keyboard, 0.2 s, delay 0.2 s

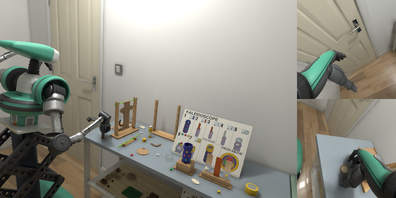R -276 669 1286, 1 100 0, -20 0 98, 25, tips 16 19 107, 17 75 107, 6 43 74, -10 40 66, -21 40 60. L -890 298 1731, 0 100 0, -57 0 -82, 96, tips 15 12 123, 21 -106 124, 4 -106 125, -13 -107 122, -28 -104 102. Base. Camera 677, 2 27 96, 100 -8 0

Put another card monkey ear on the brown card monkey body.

R> d1 f3 s1
